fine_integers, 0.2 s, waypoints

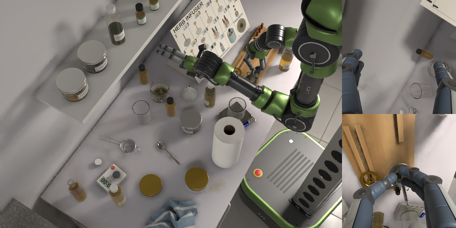R 394 0 69, -10 5 -99, -96 -28 8, 4, tips 0 -12 145, 12 8 146, -12 12 147. L 550 335 305, 92 14 -36, -27 -43 -86, 126, tips 0 75 145, 12 -74 147, -12 -74 147. Base. Camera -200 951 1588, 39 -30 -87, -68 -74 -5
39395,40,6922,24883,-18727,-1651,442,0,-1187,14537,1152,755,14557,-1152,1175,14701,54976,33457,30477,-18637,10420,-11605,12610,0,7518,14543,1152,-7407,14654,-1151,-7407,14654,0,0,0

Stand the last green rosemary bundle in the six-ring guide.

39393,42,6927,24883,-18727,-1652,1176,0,-1587,14537,1152,1255,14557,-1151,1575,14701,54978,33454,30479,-18635,10420,-11606,12610,0,7519,14543,1151,-7410,14652,-1152,-7410,14652,5,-5,0
